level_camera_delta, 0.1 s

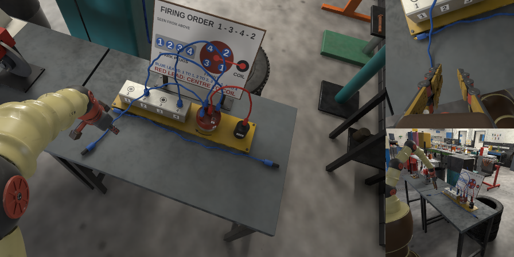R -243 837 438, 7 97 23, 84 7 -54, 32. Base. Camera 993, 6 88 47, 100 -7 0

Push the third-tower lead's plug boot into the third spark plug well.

R458522511483503509500 B500500500
